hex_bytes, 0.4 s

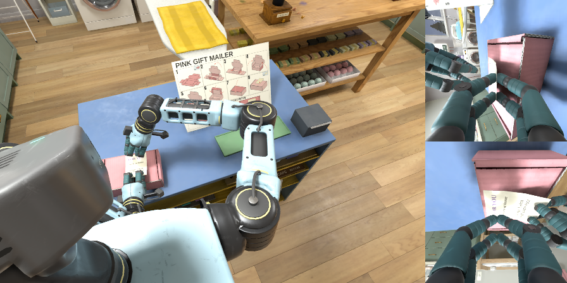R -273 699 427, -48 87 -12, 24 0 -97, 0, tips 18 -5 130, 19 8 131, -19 8 131, -19 -5 131. L -253 734 346, -21 43 88, 10 90 -42, 0, tips 19 6 130, 19 -5 130, -19 -5 130, -19 5 130. Base. Camera 1627, 2 83 56, 100 -2 0

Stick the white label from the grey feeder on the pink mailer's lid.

83D7FB95A800800800FFF800800800800800800800800800800800800800800800800800800FFF800800800800800800800800800800800800800800800
